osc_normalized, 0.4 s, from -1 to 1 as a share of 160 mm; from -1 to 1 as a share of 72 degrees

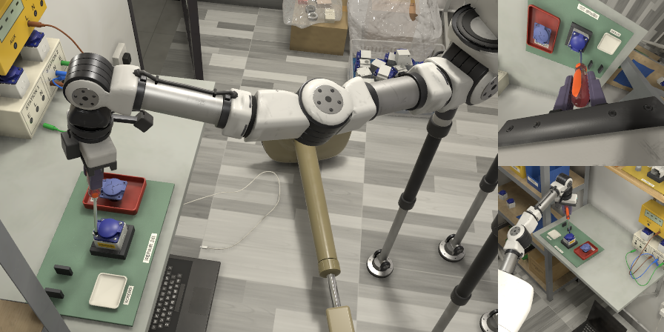R 968 3 255, 18 -2 -98, -19 98 -5, 22. Base. Camera 883 662 1066, -18 -59 -79, -96 29 0

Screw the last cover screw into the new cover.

[-0.005, -0.003, -0.006, 0.108, -0.010, -0.638, 0.99, 0.000, 0.000, 0.000]
